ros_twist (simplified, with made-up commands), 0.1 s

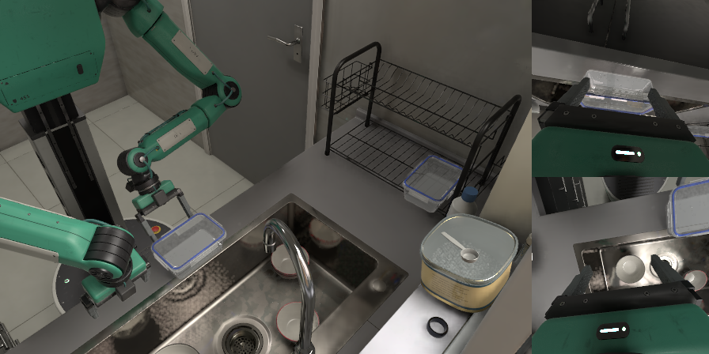R 650 -130 175, -29 -3 -96, -9 100 -1, 110. L 462 89 55, 56 6 -82, -9 100 1, 110. Camera 1232 -196 963, -57 46 -68, 64 76 -2

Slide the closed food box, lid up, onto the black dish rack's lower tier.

right_twist: {linear: {x: 0.000, y: 0.000, z: 0.000}, angular: {x: 0.00, y: 0.00, z: 0.00}}
right_gripper: {position: 0.110}
left_twist: {linear: {x: 0.000, y: 0.000, z: 0.000}, angular: {x: 0.00, y: 0.00, z: 0.00}}
left_gripper: {position: 0.072}
